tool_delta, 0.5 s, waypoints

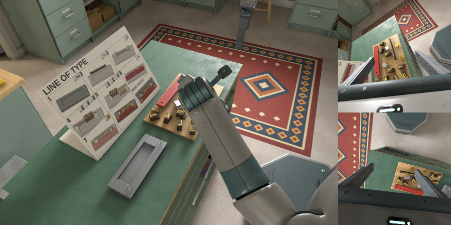R 258 509 837, 0 100 0, -37 0 -93, 128. L 103 572 590, 20 67 71, 77 34 -54, 128. Camera 1604, -2 74 67, 100 3 0

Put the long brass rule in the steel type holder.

R500500500500500500500 L519500590467456479500
